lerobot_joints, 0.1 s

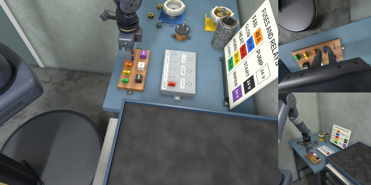R joints 25 51 92 0 37 32, 460 -186 47, 0 1 -100, 84 54 0, 22. Torso joints 494. Base. Camera 86 -571 605, 40 37 -84, 66 -75 -1
{"j1.pos": 25.1, "j2.pos": 50.9, "j3.pos": 92.0, "j4.pos": 0.5, "j5.pos": 37.5, "j6.pos": 32.2, "grip.pos": 20, "t1.pos": 494.3, "forward.pos": 0.0, "left.pos": 0.0, "turn_left.pos": 0.0}

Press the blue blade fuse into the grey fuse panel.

{"j1.pos": 25.1, "j2.pos": 52.4, "j3.pos": 91.9, "j4.pos": 0.5, "j5.pos": 36.0, "j6.pos": 32.1, "grip.pos": 20, "t1.pos": 494.3, "forward.pos": 0.1, "left.pos": 0.0, "turn_left.pos": 0.0}
